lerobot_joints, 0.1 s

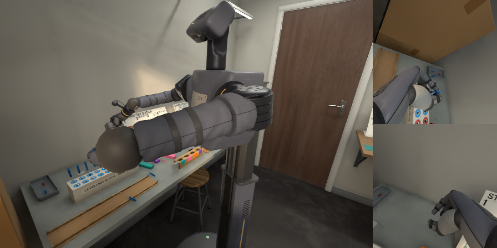R joints -37 73 25 122 33 -63 102, 459 -481 224, 37 21 -90, 50 -87 0, 5, tips 15 32 125, 15 61 125, 7 43 74, -10 40 66, -21 39 59. L joints 81 5 -114 100 0 -59 -152, 520 -194 251, 31 -93 -18, -83 -35 42, 0, tips 15 -36 124, 16 -57 126, 6 -43 72, -10 -41 63, -21 -40 57. Torso joints 801. Base. Camera 383 577 603, -34 -88 -32, -94 35 1
{"right_j1.pos": -36.5, "right_j2.pos": 72.6, "right_j3.pos": 25.1, "right_j4.pos": 121.5, "right_j5.pos": 32.9, "right_j6.pos": -63.2, "right_j7.pos": 102.2, "right_grip.pos": 5, "right_thumb_x.pos": 14.9, "right_thumb_y.pos": 32.2, "right_thumb_z.pos": 124.5, "right_index_x.pos": 15.4, "right_index_y.pos": 61.3, "right_index_z.pos": 125.1, "right_middle_x.pos": 6.6, "right_middle_y.pos": 43.4, "right_middle_z.pos": 74.4, "right_ring_x.pos": -9.7, "right_ring_y.pos": 40.4, "right_ring_z.pos": 65.6, "right_little_x.pos": -21.2, "right_little_y.pos": 39.3, "right_little_z.pos": 59.5, "left_j1.pos": 81.0, "left_j2.pos": 4.9, "left_j3.pos": -114.3, "left_j4.pos": 99.8, "left_j5.pos": 0.4, "left_j6.pos": -58.5, "left_j7.pos": -152.4, "left_grip.pos": 0, "left_thumb_x.pos": 15.2, "left_thumb_y.pos": -35.7, "left_thumb_z.pos": 124.4, "left_index_x.pos": 15.8, "left_index_y.pos": -57.1, "left_index_z.pos": 126.0, "left_middle_x.pos": 5.9, "left_middle_y.pos": -43.4, "left_middle_z.pos": 71.5, "left_ring_x.pos": -10.0, "left_ring_y.pos": -40.9, "left_ring_z.pos": 63.0, "left_little_x.pos": -21.1, "left_little_y.pos": -39.9, "left_little_z.pos": 57.1, "t1.pos": 800.7, "forward.pos": 0.0, "left.pos": 0.0, "turn_left.pos": 0.0}

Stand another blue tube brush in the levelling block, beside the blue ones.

{"right_j1.pos": -36.5, "right_j2.pos": 72.7, "right_j3.pos": 25.0, "right_j4.pos": 121.5, "right_j5.pos": 32.9, "right_j6.pos": -63.2, "right_j7.pos": 102.3, "right_grip.pos": 6, "right_thumb_x.pos": 15.0, "right_thumb_y.pos": 32.4, "right_thumb_z.pos": 124.6, "right_index_x.pos": 15.2, "right_index_y.pos": 61.7, "right_index_z.pos": 125.1, "right_middle_x.pos": 6.6, "right_middle_y.pos": 43.3, "right_middle_z.pos": 74.4, "right_ring_x.pos": -9.8, "right_ring_y.pos": 40.4, "right_ring_z.pos": 65.2, "right_little_x.pos": -21.0, "right_little_y.pos": 39.3, "right_little_z.pos": 59.6, "left_j1.pos": 81.6, "left_j2.pos": 5.4, "left_j3.pos": -117.0, "left_j4.pos": 91.2, "left_j5.pos": -12.8, "left_j6.pos": -44.7, "left_j7.pos": -153.0, "left_grip.pos": 0, "left_thumb_x.pos": 15.8, "left_thumb_y.pos": -38.4, "left_thumb_z.pos": 123.6, "left_index_x.pos": 15.7, "left_index_y.pos": -54.0, "left_index_z.pos": 125.1, "left_middle_x.pos": 5.8, "left_middle_y.pos": -43.3, "left_middle_z.pos": 71.3, "left_ring_x.pos": -10.1, "left_ring_y.pos": -40.9, "left_ring_z.pos": 63.0, "left_little_x.pos": -20.7, "left_little_y.pos": -40.0, "left_little_z.pos": 56.9, "t1.pos": 800.7, "forward.pos": -0.1, "left.pos": 0.0, "turn_left.pos": 0.0}
